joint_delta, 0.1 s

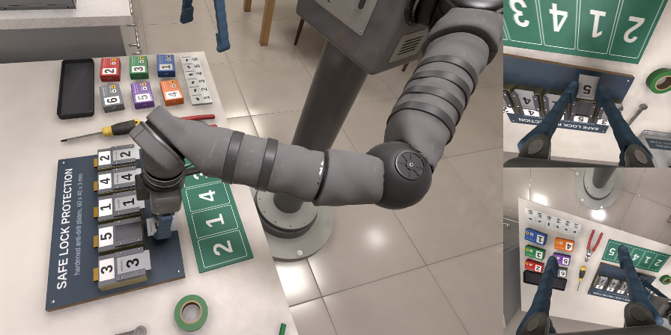R joints 106 38 -92 123 -110 109 -142, 400 -115 1058, 0 0 -100, -20 98 0, 124. L joints 70 31 -74 77 100 -101 59, 649 191 859, 13 -4 -99, 26 97 0, 35. Camera 696 495 1448, -39 -46 -80, -85 52 12

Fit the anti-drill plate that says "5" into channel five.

L500500500502496502501497
